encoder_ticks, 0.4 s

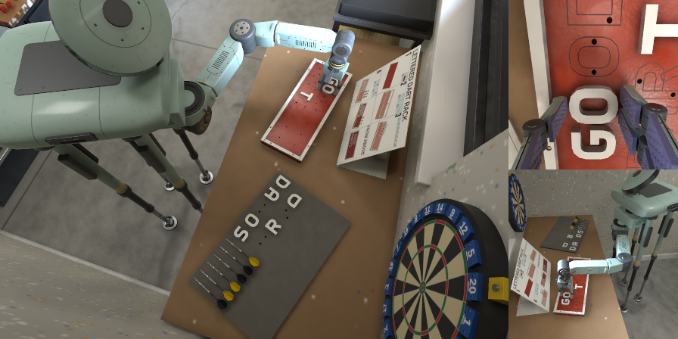R joints -58 97 86 82 84 95 103, 784 170 41, 0 0 -100, -79 61 0, 55. Torso joints 606. Base. Camera 406 -584 1096, 2 37 -93, 99 -11 -3
1383,3153,3025,2984,2998,3129,3223,55,606,0,0,2048

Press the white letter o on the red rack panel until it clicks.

1383,3159,3019,2982,2993,3135,3224,55,606,0,0,2048
